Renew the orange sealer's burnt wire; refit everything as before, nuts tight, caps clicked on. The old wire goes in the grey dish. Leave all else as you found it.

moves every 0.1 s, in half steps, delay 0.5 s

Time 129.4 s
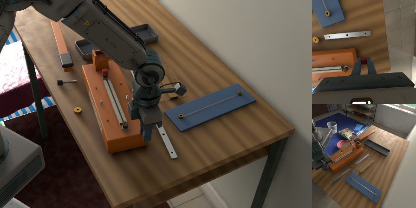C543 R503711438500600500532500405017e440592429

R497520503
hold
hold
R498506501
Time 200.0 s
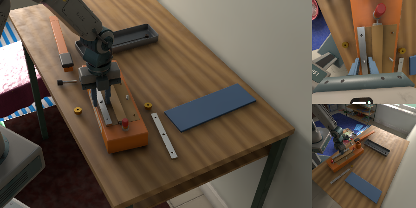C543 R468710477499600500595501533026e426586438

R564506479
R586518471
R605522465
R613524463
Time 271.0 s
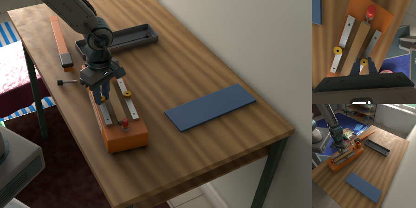C543 R468709476500600500414500450021e411585457

R498502504499536498500
hold
hold
R498502504500500500510
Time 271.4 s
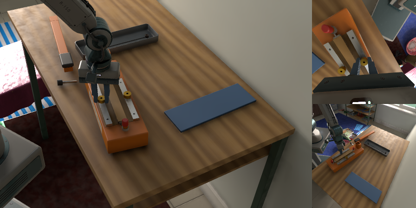C543 R468709476500600499404500528021e409585461

hold
R498502504499498498500
hold
R497500500499496498500
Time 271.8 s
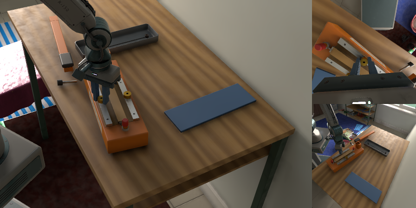C543 R468709476500600499410500544021e408586462

R497500500500460500500
R498502501500412500500
R498502501500382500500
R497502503498374501500
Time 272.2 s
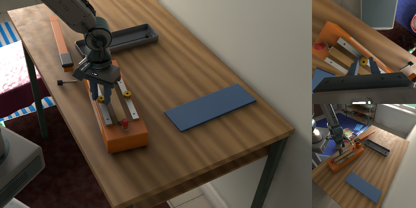C543 R468709477500600499410500543031e408586462

R497500503498372501500
R498500501498372501500
R498502501500372500500
R498502501500372500500
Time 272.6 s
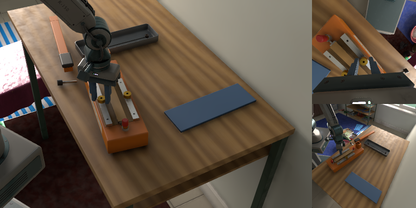C543 R468709477500600499400500506031e410585459

R497502503498372501500
R497500503498372501500
R497502503498372501500
R498502501500374500500
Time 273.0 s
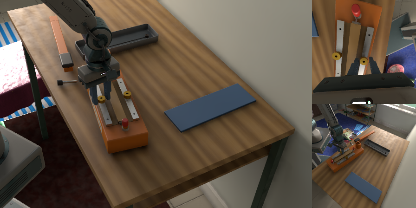C543 R468709477500600499433500426031e413584455

R498502501500374500500
R498502501498372501500
R497502503498372501500
R498502501500372500500
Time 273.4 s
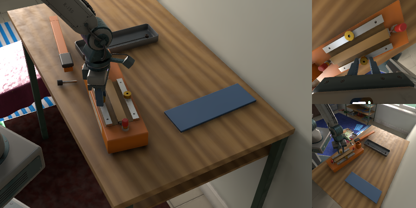C543 R468709477500600499527499404031e415584451

R498502501500372500500
R498502501499372498500
R498502504499372498500
R498502501500374500500
